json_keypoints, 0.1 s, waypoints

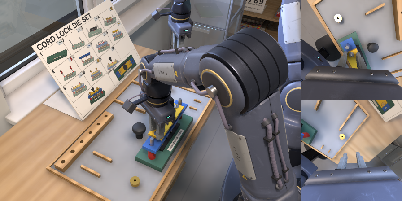R 498 -307 161, 0 0 -100, 70 -71 0, 28. L 397 61 119, 0 0 -100, 86 -51 0, 28. Base. Camera 147 561 740, 35 -65 -67, -88 -47 0
{"right": {"points": [497.8, -307.0, 281.2, 480.7, -289.7, 161.2, 514.4, -323.8, 161.1]}, "left": {"points": [396.5, 60.8, 238.5, 417.0, 48.7, 118.5, 376.0, 73.2, 118.5]}, "base": [0.0, 0.0, 0.000]}

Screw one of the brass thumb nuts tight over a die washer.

{"right": {"points": [497.2, -306.9, 280.7, 480.2, -289.8, 160.7, 513.9, -323.9, 160.7]}, "left": {"points": [396.0, 61.2, 253.5, 422.5, 45.3, 133.7, 370.5, 76.6, 133.4]}, "base": [-0.3, 0.2, 0.000]}
